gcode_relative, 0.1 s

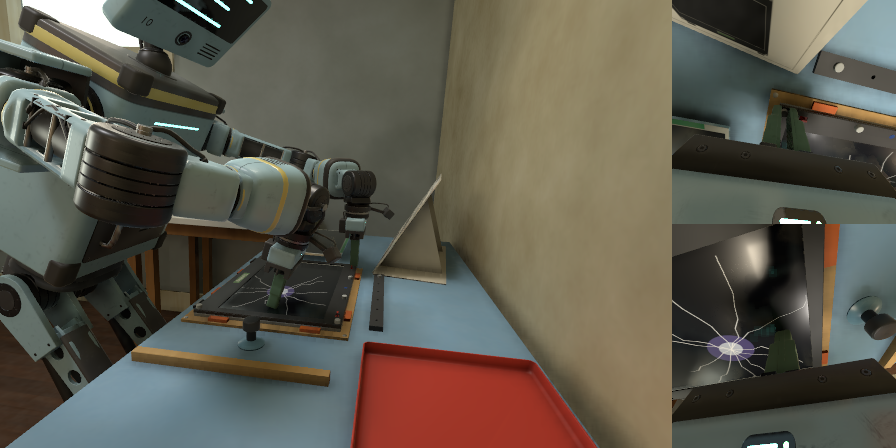R 426 -127 24, -26 0 -97, 1 -100 0, 0. L 555 179 28, 0 0 -100, 1 -100 0, 9. Base. Camera 624 -767 311, -13 97 -19, 99 14 5

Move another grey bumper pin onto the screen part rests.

T1 G91 G1 X0.0 Y0.0 Z0.0 A0.0 B0.0 C0.0 S0.4
T2 G91 G1 X-0.2 Y-0.4 Z2.1 A0.0 B0.0 C0.0 S0.0
